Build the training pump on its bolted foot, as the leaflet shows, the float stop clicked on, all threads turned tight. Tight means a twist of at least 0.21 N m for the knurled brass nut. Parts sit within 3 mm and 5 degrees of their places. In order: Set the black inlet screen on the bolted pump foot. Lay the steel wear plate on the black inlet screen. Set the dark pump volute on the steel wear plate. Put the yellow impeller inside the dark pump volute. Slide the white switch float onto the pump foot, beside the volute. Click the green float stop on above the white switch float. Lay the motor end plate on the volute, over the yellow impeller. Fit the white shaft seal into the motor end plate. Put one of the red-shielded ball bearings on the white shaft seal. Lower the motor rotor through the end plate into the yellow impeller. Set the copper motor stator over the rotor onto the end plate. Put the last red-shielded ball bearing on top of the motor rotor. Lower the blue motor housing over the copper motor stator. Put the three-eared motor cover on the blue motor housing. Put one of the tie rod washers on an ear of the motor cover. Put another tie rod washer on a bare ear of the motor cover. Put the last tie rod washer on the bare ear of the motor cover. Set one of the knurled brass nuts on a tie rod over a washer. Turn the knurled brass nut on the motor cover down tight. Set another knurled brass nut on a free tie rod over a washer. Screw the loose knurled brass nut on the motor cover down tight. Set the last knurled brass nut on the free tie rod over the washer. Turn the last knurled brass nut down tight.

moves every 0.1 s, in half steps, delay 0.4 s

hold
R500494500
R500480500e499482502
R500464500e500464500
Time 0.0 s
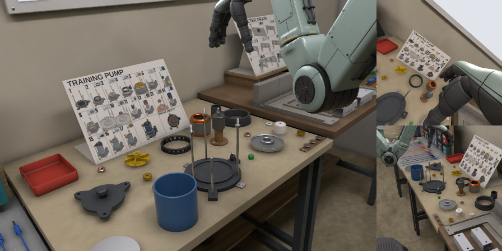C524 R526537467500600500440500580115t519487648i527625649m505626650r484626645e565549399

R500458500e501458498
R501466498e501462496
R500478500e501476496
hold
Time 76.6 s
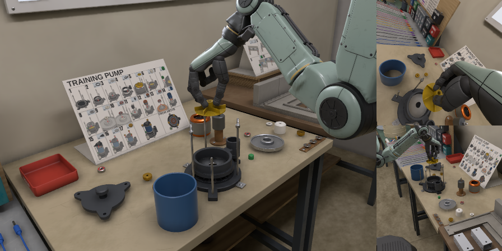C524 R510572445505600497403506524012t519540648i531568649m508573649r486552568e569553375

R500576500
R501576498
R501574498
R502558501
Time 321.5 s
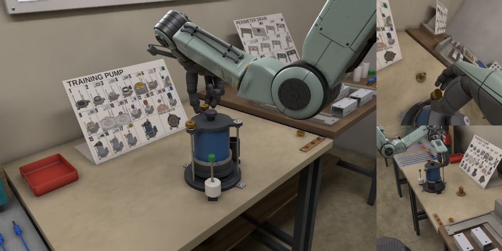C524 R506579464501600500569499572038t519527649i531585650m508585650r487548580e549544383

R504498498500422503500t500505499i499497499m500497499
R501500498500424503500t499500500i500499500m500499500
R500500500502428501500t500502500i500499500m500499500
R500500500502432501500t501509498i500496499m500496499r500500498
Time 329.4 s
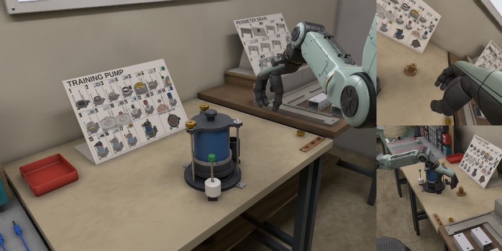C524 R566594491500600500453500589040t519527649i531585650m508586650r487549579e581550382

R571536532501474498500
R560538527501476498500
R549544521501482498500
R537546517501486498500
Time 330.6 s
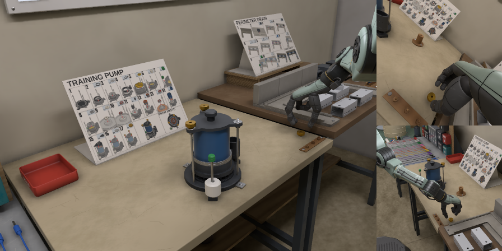C524 R596616505500600500422500563040t519527649i531585650m508586650r487549579e598535411

R500502500
R498514499
R498528499
R498532499
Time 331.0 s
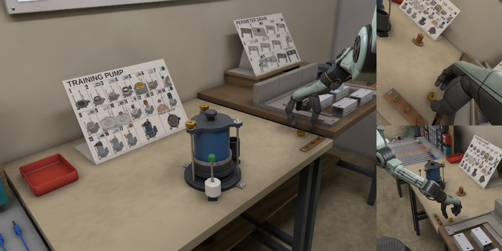C524 R596617505500600500422500563040t519527649i531585650m508586650r487549579e598535411

R500530500
R500524500
R500514500
R500506500
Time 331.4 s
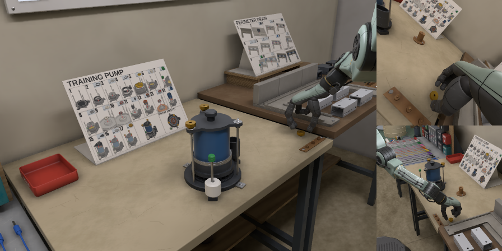C524 R596622505500600500422500563040t519527649i531585650m508586650r487549579e599533413

hold
hold
Rt501502500i500499500m500497499
Rt501505500i500496500m500494499
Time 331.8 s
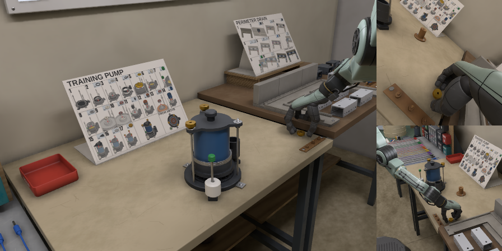C524 R596625505500600500422500563040t519527649i531585650m508586650r487549579e600532416

Rm500495500
Rt500504500i500496500m500496500
Rt500504500i500496500m500496500
Rt500504500i500496500m500495500
Rt500504500i500496500m500495500
Rt500504500i500496500m500495500
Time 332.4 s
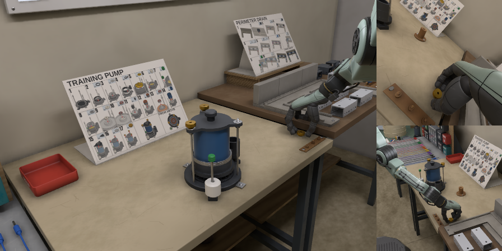C524 R596625505500600500422500563031t520531649i531582650m508580650r487549579e599532416

Rt500499500i500496500m500500499
Rt500501499i499500500m500499499
Rt500510497i499497499m500496498r500500499
Rt501518495i499495498m500492498r500500496
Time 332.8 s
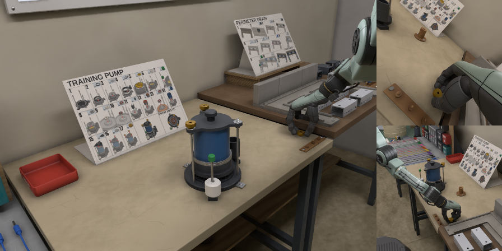C524 R596625505500600500422500563022t520535649i531577650m508576650r487549579e599532416

Rt501514496m500493498
Rt502515496i499493498m499492497r500500497
R500498500r500500497
R500492500r500500497
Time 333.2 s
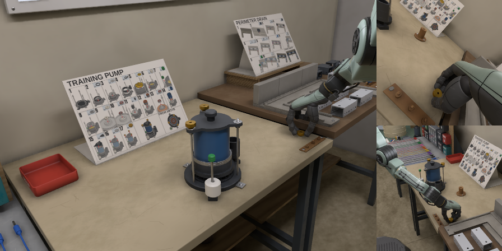C524 R596625505500600500422500563020t520536648i531576650m508575649r487549579e599532416

R500486500r500500497
R498480499r500501497
R500476497
R500476500t501514496r500501497
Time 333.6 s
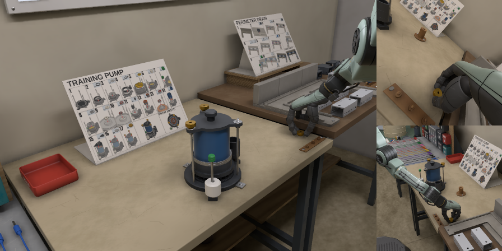C524 R596625505500600500422500563019t520537648i531575650m508574650r487549574e599532415

R500480500
R500488500
R500496500r499502499
hold
